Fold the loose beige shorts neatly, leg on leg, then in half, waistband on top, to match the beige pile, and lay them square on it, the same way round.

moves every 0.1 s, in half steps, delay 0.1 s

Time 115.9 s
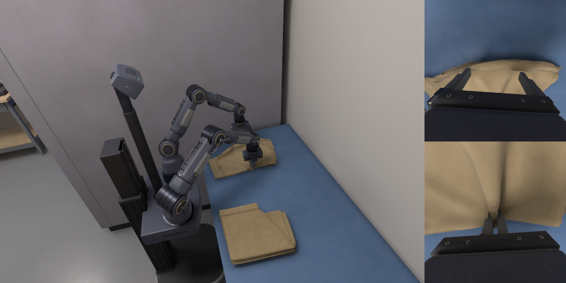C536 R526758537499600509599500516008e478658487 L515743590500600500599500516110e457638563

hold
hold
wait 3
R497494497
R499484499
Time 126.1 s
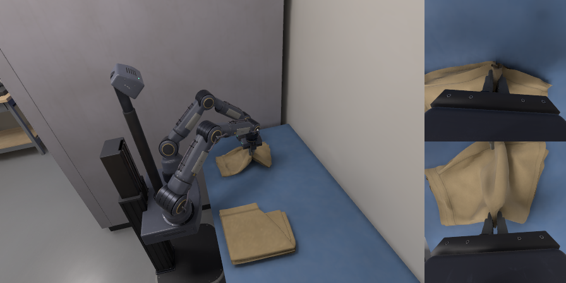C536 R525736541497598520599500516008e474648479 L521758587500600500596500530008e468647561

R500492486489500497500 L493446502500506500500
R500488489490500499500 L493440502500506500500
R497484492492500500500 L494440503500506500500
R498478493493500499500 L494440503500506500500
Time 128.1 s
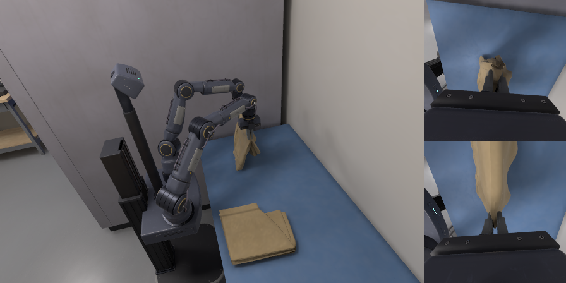C536 R524699533499600502599500516007e467640477 L515701584500600500599500517008e442627557

R496462487 L496466487
R496476490 L497480492
hold
L497498497
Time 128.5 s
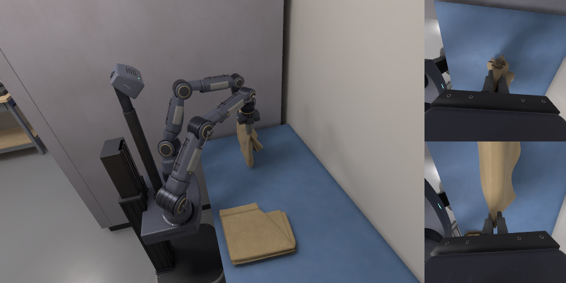C536 R523691530500600500599500517007e466639476 L515693582500600500599500517008e441626557

hold
hold
hold
hold
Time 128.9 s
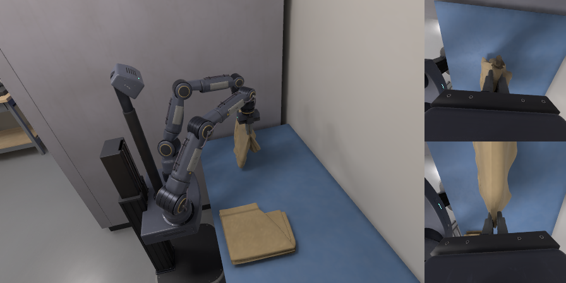C536 R523691530500600500599500517007e466639476 L515694582500600500599500517008e441626557

R497500497
hold
hold
hold
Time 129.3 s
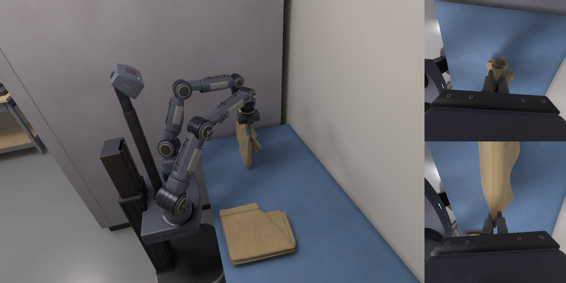C536 R523691531500600500599500517007e466639476 L515694582500600500599500517008e441626557

hold
hold
hold
hold
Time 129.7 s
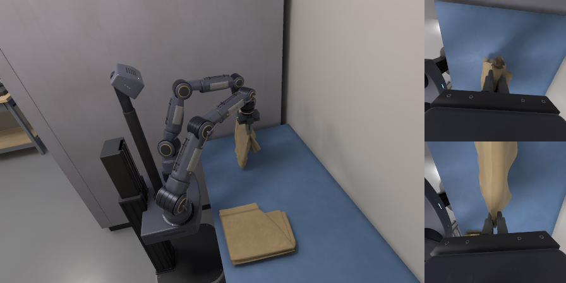C536 R523691531500600500599500517007e466639476 L515694582500600500599500517008e441626557

hold
hold
hold
hold
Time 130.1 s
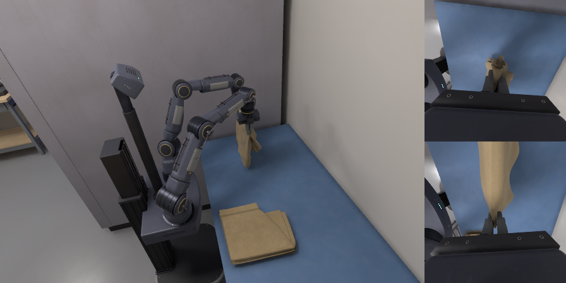C536 R523691531500600500599500517007e466639476 L515694582500600500599500517008e441626557

hold
hold
hold
hold
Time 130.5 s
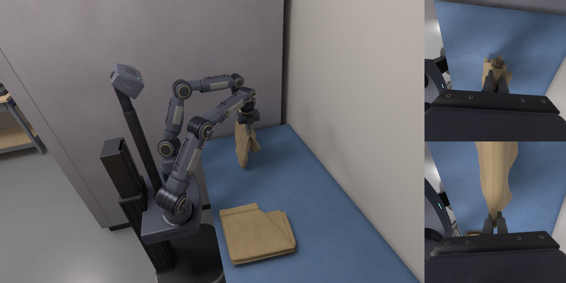C536 R523691531500600500599500517007e466639476 L515694582500600500599500517008e441626557

hold
hold
hold
hold
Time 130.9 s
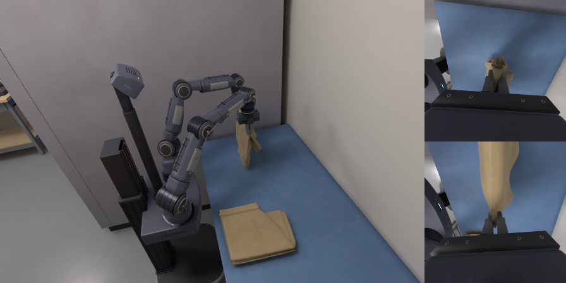C536 R523691531500600500599500517007e466639476 L515694582500600500599500517008e441626557

hold
hold
hold
hold
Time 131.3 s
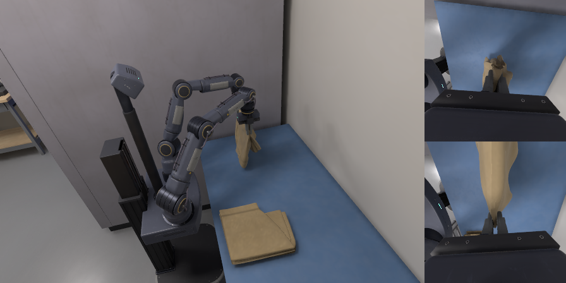C536 R523691531500600500599500517007e466639476 L515694582500600500599500517008e441626557

hold
hold
hold
hold
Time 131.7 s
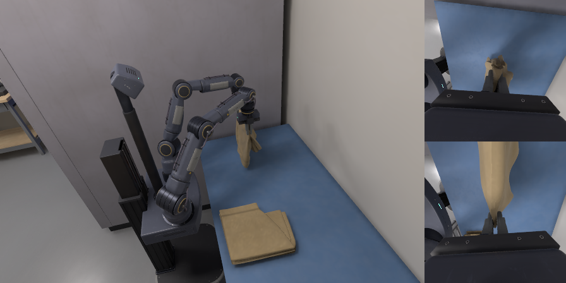C536 R523691531500600500599500517007e466639476 L515694582500600500599500517008e441626557

hold
hold
hold
hold
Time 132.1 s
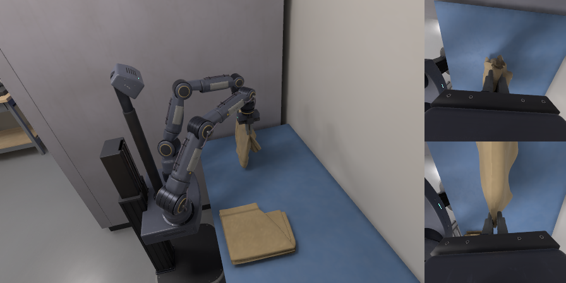C536 R523691531500600500599500517007e466639476 L515694582500600500599500517008e441626557

hold
hold
hold
hold
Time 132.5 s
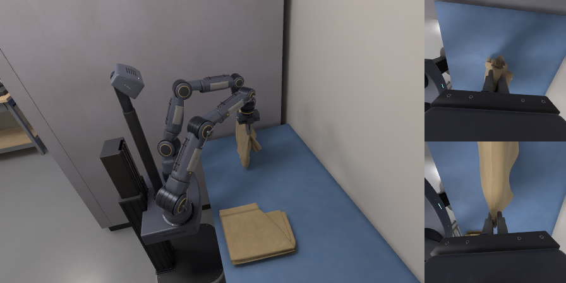C536 R523691531500600500599500517007e466639476 L515694582500600500599500517008e441626557

hold
hold
hold
R487498493500506500500e487494502 L499496496501506499500
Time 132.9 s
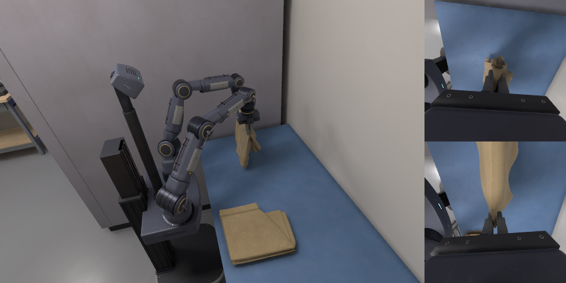C536 R523691531500600500599500517007e466639476 L515694582500600500599500517008e441626557

R474498489500514500500 L497496494501514499500
R459496485500520500500 L496496490503522500500
R449496481500524500500 L496496487504526499500
R445496480499528499500 L496496485504528499500
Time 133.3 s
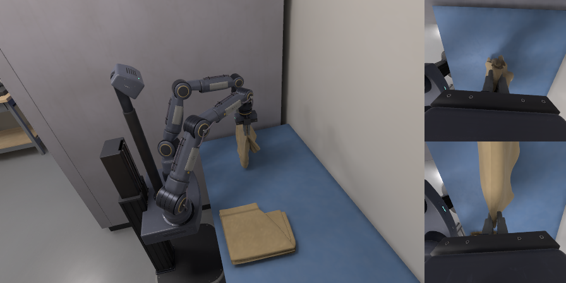C536 R519691529500600500600500508007e462635475 L515693581500600501600500508008e440626557

R443496481499530499500 L494496483503528497500
R445498485500528500500 L496496482504528499500
R446498487500528500500 L497496480504528499500
R446496487500528500500 L495494479504528499500
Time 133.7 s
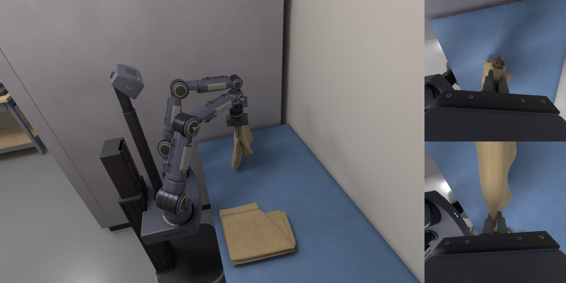C536 R507691526500600500599500488007e452628470 L514693578502600504599499488008e437625557

R445496488499528501500 L494496480503528500500
R443498489499528501500 L495496476501530499500
R445498491499528501500 L497496475503530497500
R446496492500528500500 L494496475504528499500
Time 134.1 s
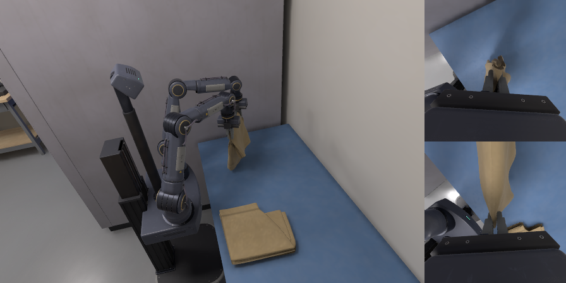C536 R496691524500600500595500468007e444624466 L513693574503600505595498468008e435624557

R448496494500528500500 L493496473504528499500
R449498495500528500500e465492491 L493496473504528499500
R448498496499528501500e463492492 L494496472504528499500
R448496496499528501500e467492491 L493496470503528500500
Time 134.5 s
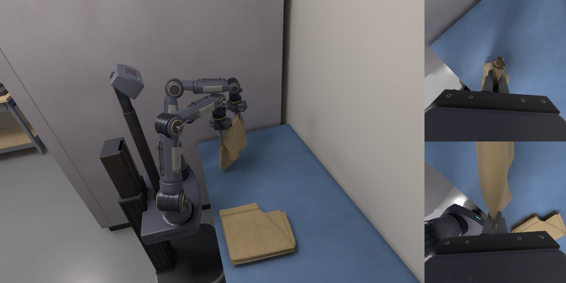C536 R485691524500600500586500449007e437622463 L512693569506600507586498449008e431623557

R449496498500528500500e470494488 L491496469501528499500
R450498499500528500500e470496490 L490496468503528497500
R449498501500528500500 L488496466504528499500
R452496501500528500500 L490496465504530499500
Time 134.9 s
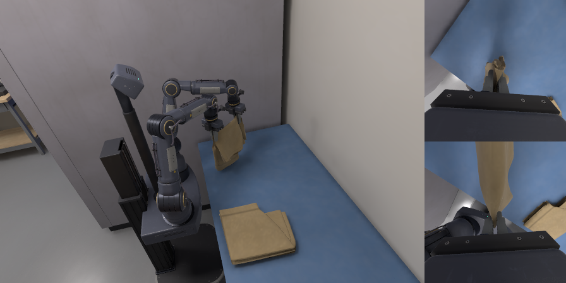C536 R475691524500600500574500433007e430620461 L511693563509599507574499433008e428622557

R456498502500526500500 L490498468504528499500
R463498503500522500500 L491496472501522499500
R470498502500518500500 L491496477501516499500
R484498499
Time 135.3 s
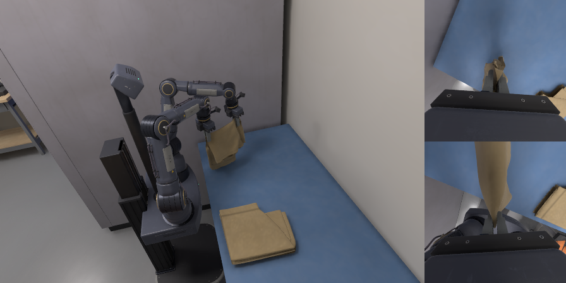C536 R466690525500600500560500420007e425620459 L509692557511599508560500420008e425621557

L497498494
L499498496500502500500
hold
hold
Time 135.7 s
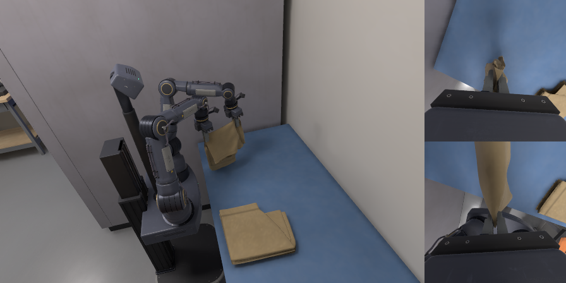C536 R465690525500600500557500418007e424620459 L508692555512599508557500418008e424621557

hold
L499498499
B500499498
R499498499500502500500 B500498496
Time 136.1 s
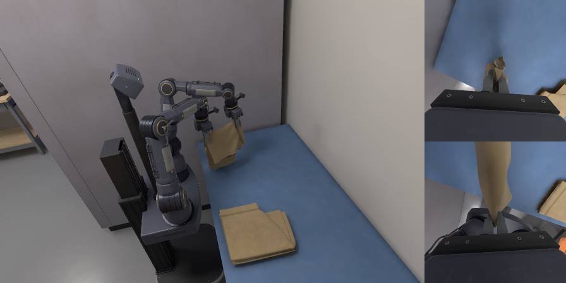C536 R464690525500600500557500418007e424620459 L508692555512599508557500418008e424621557

B500496493
B501495491
B501494489
B501493487
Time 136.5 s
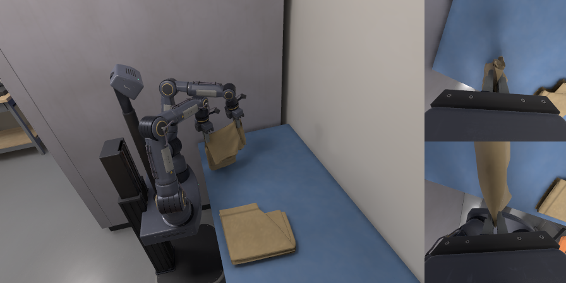C536 R466690522500600500555500416007e424620457 L510692551512599507555500416008e427621554

B500493485
B500492484
B500491483
B501491483
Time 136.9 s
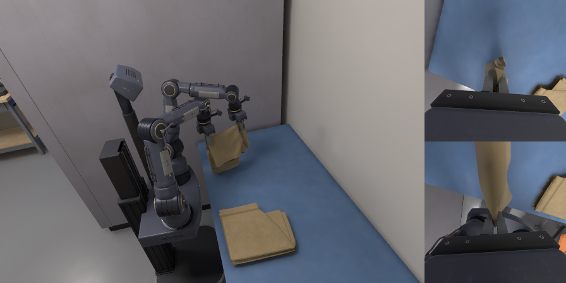C536 R468690517500600500551500414007e424620453 L513692545512599507552500414008e430621551

B501491483
B501491483
B501490482
B501491483
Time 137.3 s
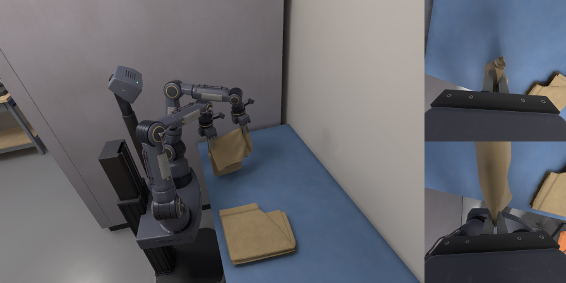C536 R470690510500600500547500412007e423620449 L517692535512599506547500412008e434621546

B500492485
B500493486
R496498499 B500493487
B501494489
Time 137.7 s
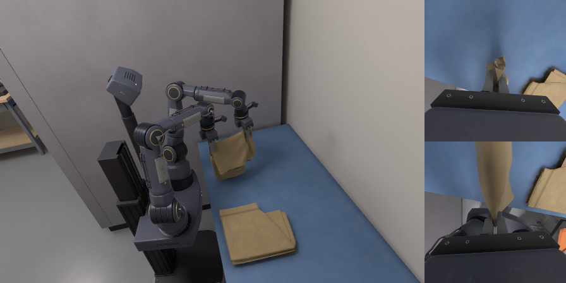C536 R472690503500600500543500410007e422620444 L520692526513599506543500410008e437621541

B501496492
B500497494
hold
B500499499
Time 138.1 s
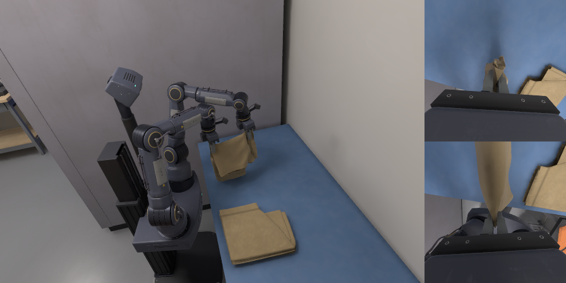C536 R473690500500600500541500409007e421620442 L522692521513599506541500409008e440621538

hold
hold
hold
hold
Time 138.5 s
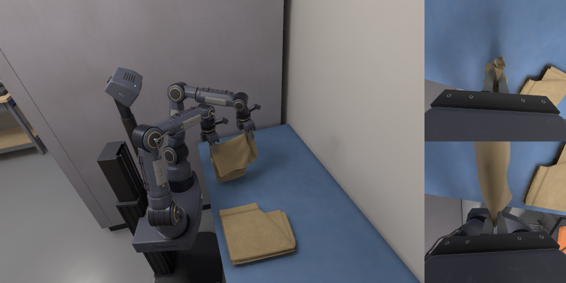C536 R473690499500600500540500409007e421620442 L522692521513599506541500409008e440621538

hold
hold
hold
hold
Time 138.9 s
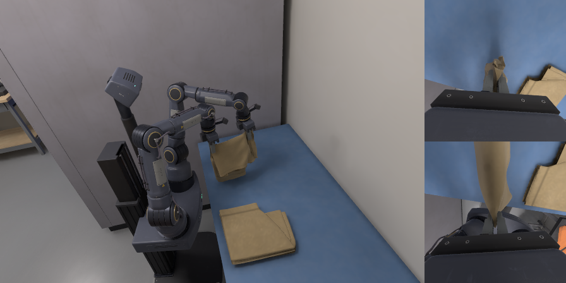C536 R473690499500600500540500409007e421620442 L522692521513599506541500409008e440621538

hold
hold
hold
hold
